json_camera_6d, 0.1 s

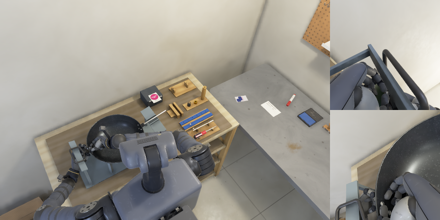R -410 209 1485, -82 55 15, -12 -43 90, 5, tips 18 32 106, 18 61 108, 6 43 74, -10 40 66, -22 39 59. L -414 206 1485, 82 -57 2, 53 75 -40, 0, tips 17 -36 106, 19 -54 107, 7 -44 65, -10 -43 57, -22 -41 52. Base. Camera 1478, 2 -62 -78
{"right": {"position": [-0.410, 0.209, 1.485], "rotation": [-0.560, -0.716, -0.417, -0.119, -0.428, 0.896], "gripper": 0.005, "thumb": [0.018, 0.032, 0.106], "index": [0.018, 0.061, 0.108], "middle": [0.006, 0.043, 0.074], "ring": [-0.010, 0.040, 0.066], "little": [-0.022, 0.039, 0.059]}, "left": {"position": [-0.414, 0.206, 1.485], "rotation": [-0.210, -0.338, -0.917, 0.525, 0.752, -0.398], "gripper": 0.000, "thumb": [0.017, -0.036, 0.106], "index": [0.019, -0.054, 0.107], "middle": [0.007, -0.044, 0.065], "ring": [-0.010, -0.043, 0.057], "little": [-0.022, -0.041, 0.052]}, "base": [0.000, 0.000, 0.000]}

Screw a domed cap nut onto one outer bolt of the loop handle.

{"right": {"position": [-0.412, 0.209, 1.485], "rotation": [-0.554, -0.699, -0.452, -0.143, -0.455, 0.879], "gripper": 0.003, "thumb": [0.018, 0.034, 0.106], "index": [0.018, 0.060, 0.108], "middle": [0.006, 0.044, 0.075], "ring": [-0.010, 0.040, 0.066], "little": [-0.021, 0.040, 0.059]}, "left": {"position": [-0.413, 0.206, 1.485], "rotation": [-0.210, -0.340, -0.917, 0.525, 0.752, -0.399], "gripper": 0.000, "thumb": [0.019, -0.039, 0.104], "index": [0.020, -0.051, 0.105], "middle": [0.007, -0.044, 0.065], "ring": [-0.010, -0.043, 0.057], "little": [-0.022, -0.041, 0.053]}, "base": [0.000, 0.000, 0.000]}
